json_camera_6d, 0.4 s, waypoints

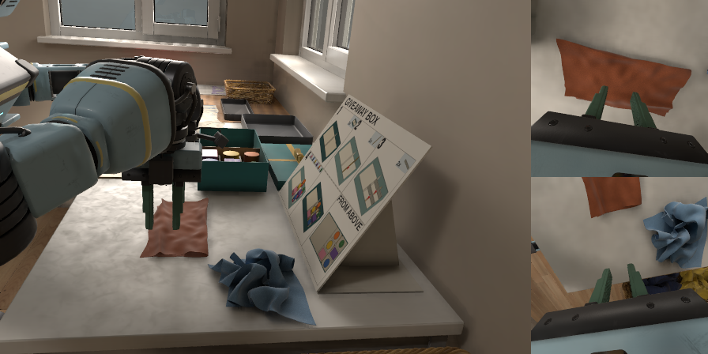R -158 67 692, -8 93 36, 99 3 16, 29. L -180 52 932, -7 93 36, 10 36 -93, 41. Base. Camera 444, 7 -93 -35
{"right": {"position": [-0.158, 0.067, 0.692], "rotation": [-0.138, -0.366, 0.920, 0.987, 0.026, 0.159], "gripper": 0.029}, "left": {"position": [-0.180, 0.052, 0.932], "rotation": [0.992, 0.031, 0.123, 0.104, 0.364, -0.926], "gripper": 0.041}, "base": [0.000, 0.000, 0.000]}

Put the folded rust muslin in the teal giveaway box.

{"right": {"position": [-0.158, 0.066, 0.692], "rotation": [-0.138, -0.371, 0.918, 0.988, 0.020, 0.156], "gripper": 0.029}, "left": {"position": [-0.180, 0.092, 0.940], "rotation": [0.989, 0.023, 0.143, 0.125, 0.363, -0.923], "gripper": 0.041}, "base": [0.000, 0.000, 0.000]}
